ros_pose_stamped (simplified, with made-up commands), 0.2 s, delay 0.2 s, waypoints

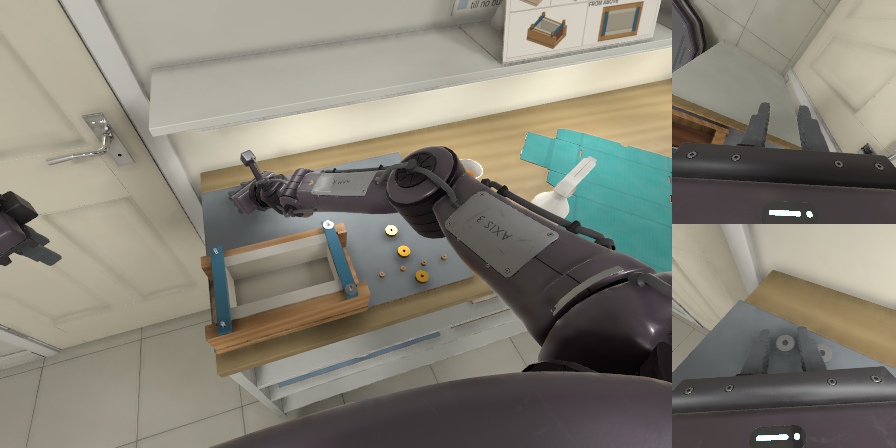R 737 64 26, 69 47 -54, 56 -83 0, 30. L 528 361 199, 17 0 -99, 85 51 14, 32. Base. Head -16 54. Camera 128 -17 656, 56 -16 -81, -28 -96 0
right_pose: {position: {x: 0.7375, y: 0.0644, z: 0.0261}, orientation: {x: -0.840, y: -0.258, z: -0.457, w: 0.139}}
right_gripper: {position: 0.0300}
left_pose: {position: {x: 0.5276, y: 0.3611, z: 0.1995}, orientation: {x: 0.495, y: 0.865, z: 0.039, w: 0.074}}
left_gripper: {position: 0.0316}
base: {forward: 0.0000, left: 0.0000, turn_left: 0.000}
head: {pan: -0.280, tilt: 0.939}

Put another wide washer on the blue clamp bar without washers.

right_pose: {position: {x: 0.7386, y: 0.0637, z: 0.0223}, orientation: {x: -0.842, y: -0.255, z: -0.455, w: 0.139}}
left_pose: {position: {x: 0.5273, y: 0.3601, z: 0.2000}, orientation: {x: 0.495, y: 0.865, z: 0.040, w: 0.073}}
base: {forward: 0.0000, left: 0.0003, turn_left: 0.000}
